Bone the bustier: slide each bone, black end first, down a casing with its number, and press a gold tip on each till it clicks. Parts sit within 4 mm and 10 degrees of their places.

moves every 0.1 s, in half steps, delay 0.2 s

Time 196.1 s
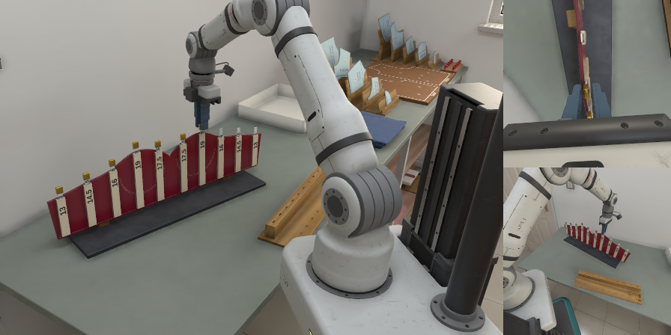C527 R470635574500600500567500425015e514540501

R500470500
R508452503
R542470509500496500500
R577504515500494500500
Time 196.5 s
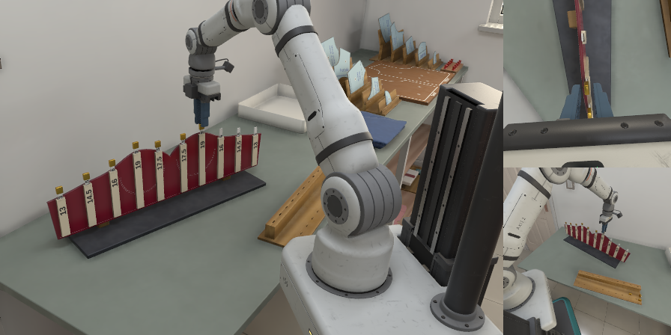C527 R470631574500600500567500425018e515539501

R597530520500494500500
R601540519500494500500
R604546518501494498500
R605546521501492498500
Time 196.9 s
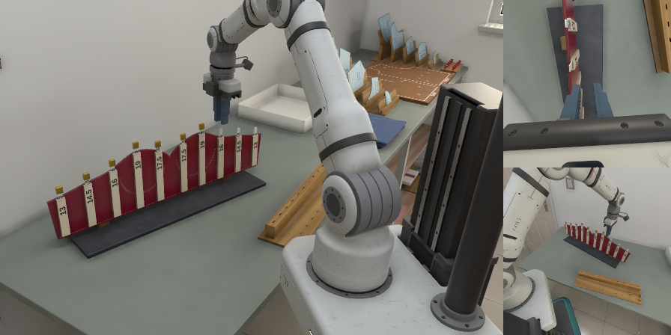C527 R486632577500600500569500428018e522536501

R603546520500492500500
R603546520500494500500
R603546520501494498500
R603546520501492498500
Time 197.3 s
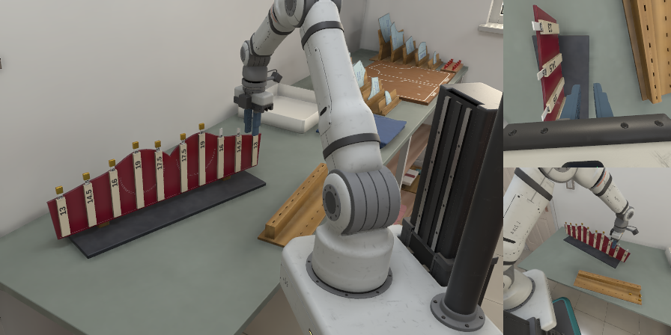C527 R508642581500600500573500432018e531536505

R603546520500492500500
R603546520500494500500
R603546520501494498500
R603546520501494498500
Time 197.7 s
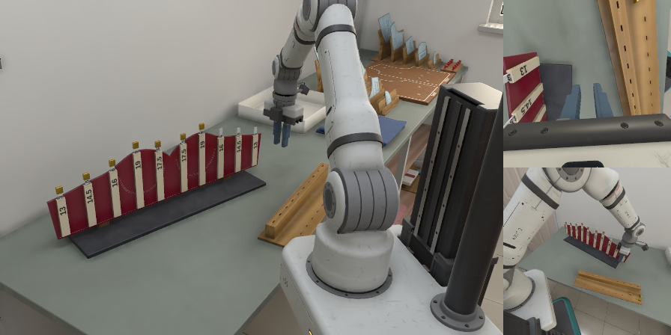C527 R530652585500600500577500436018e540539510

R603546522503494499500
R603546520500492500500
R598544518500492500500
R588538517501494498500
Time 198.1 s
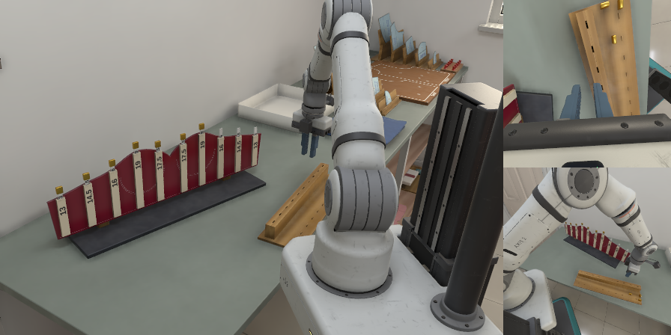C527 R552662590500600500580500440018e551545516

R562528512
R536516507500498500500
R514506503
R504502499
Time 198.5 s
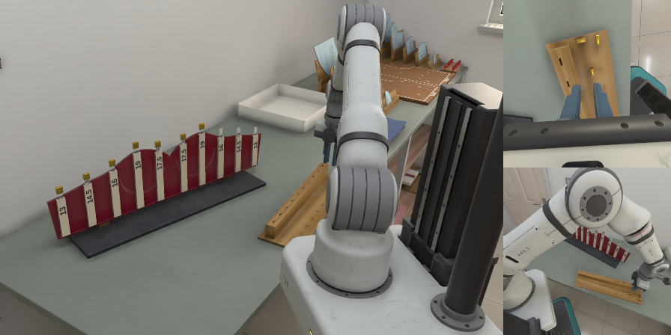C527 R568669593500600500582500443018e560552521

R500500500
hold
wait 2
R504518495501494498504
R507538492501490498500
